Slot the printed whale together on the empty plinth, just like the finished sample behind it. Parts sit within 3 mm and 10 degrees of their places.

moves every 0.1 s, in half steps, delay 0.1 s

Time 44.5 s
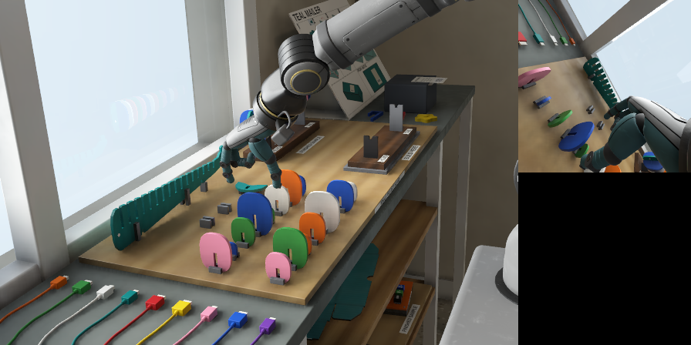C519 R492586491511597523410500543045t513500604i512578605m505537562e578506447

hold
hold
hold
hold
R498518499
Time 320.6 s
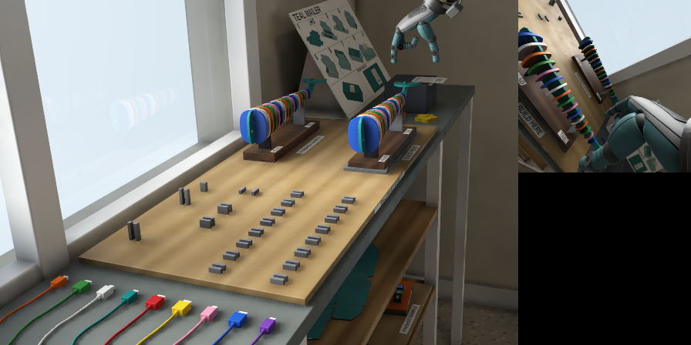C519 R578561592515596522410504543051t513496604i513583605m505537562e616519498

hold
hold
hold
R500500500
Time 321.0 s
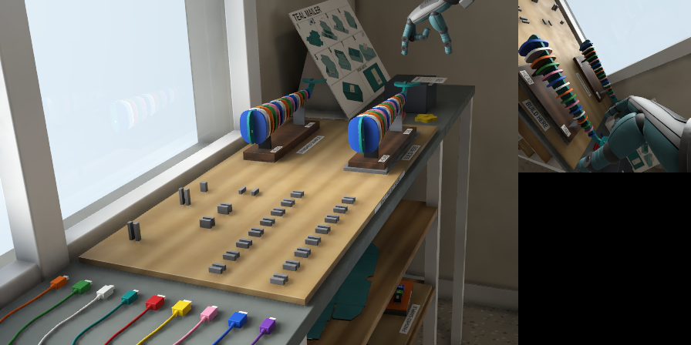C519 R582558590515596522410504543052t513495604i513583605m505537562e618517496

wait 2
R485506494t500506500i500494500
R468516483t500512500i500488500
R442528471t500510500i500491500
R423538462t500505500m500500499
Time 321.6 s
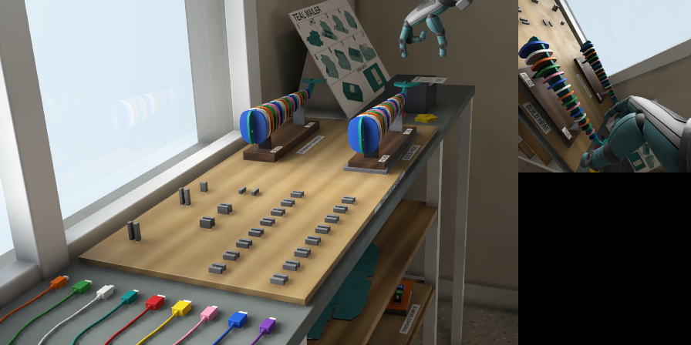C519 R579559589515596522410505543040t513503605i513575605m505537562e617517495

R408546456i500498500m500499500
R402550451t500501500i500498500
R405556453t500505500i500494500m500500499
R417558457t500499500i500499500m500501500
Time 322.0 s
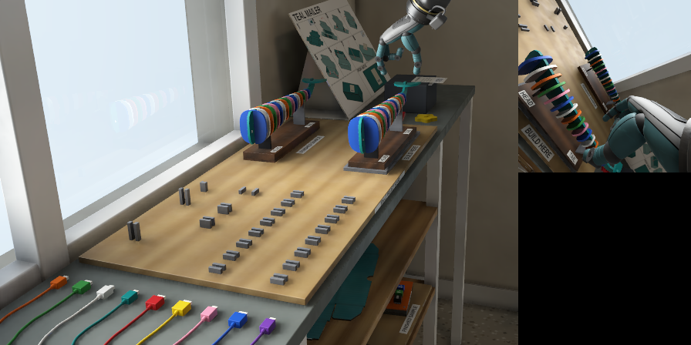C519 R565567582515596522410505543035t513507605i513571605m505536562e614516492

R442556471t500504500i500495500
R468548483t500501500i500501500m500500501
R485534494t500501500
hold
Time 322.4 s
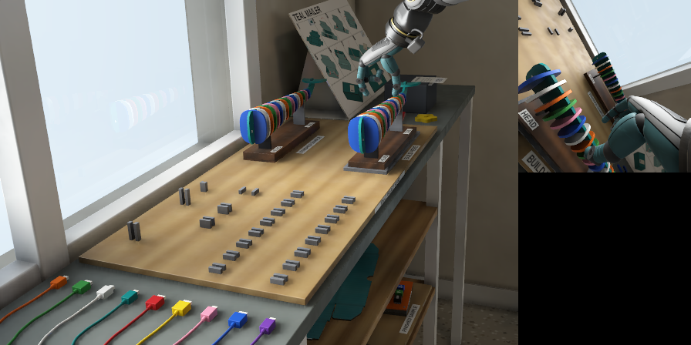C519 R556576577515596522410505543031t513509605i513568605m505537562e610516490

hold
hold
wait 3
R502514501
R503530500502500501500
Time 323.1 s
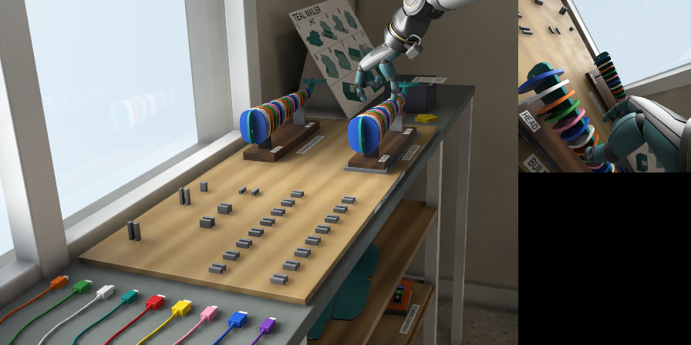C519 R555577577515596522410505543031t513509605i513570605m505537563e610516490

R503542500
R503546500
R501542498502502501500
R501538498
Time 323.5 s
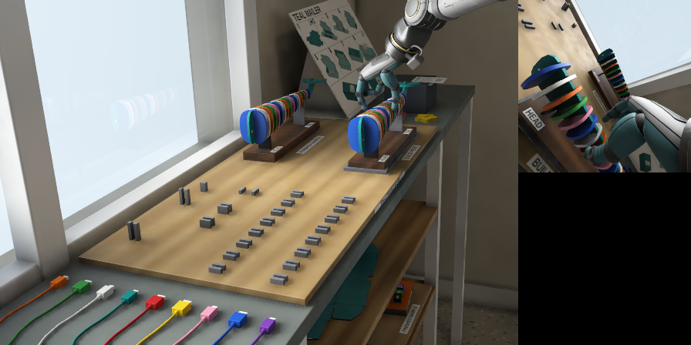C519 R556583577515596522410504543031t513509605i513570605m505537563e610517491

R503530500500502503500
R503526500500500503500
R503520500502500504500
R503522500501500506500
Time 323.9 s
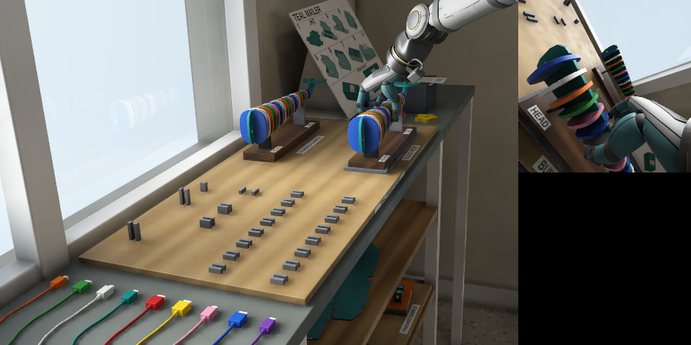C519 R556588577514596523410502544031t513509605i513570605m505536561e610517492

R501522498
hold
Rm500500505
R501520498498500499500
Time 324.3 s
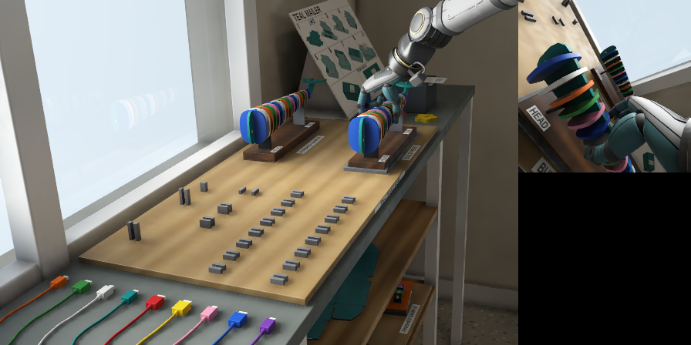C519 R556588577511596524410499544032t513509605i513570605m505537559e611517492

Rm500500506
hold
Rm500500507
hold
Rm499500508
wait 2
R503510500m500501508
R503500500
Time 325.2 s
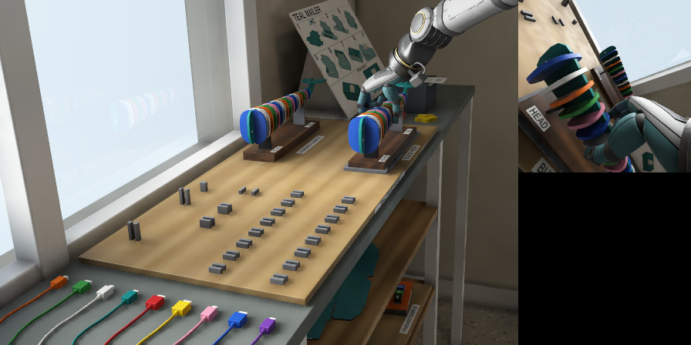C519 R556588577511596525410498544031t513509605i513570605m505536560e611517492

R503498500m500501508
R500500500
hold
R499504502m500500504
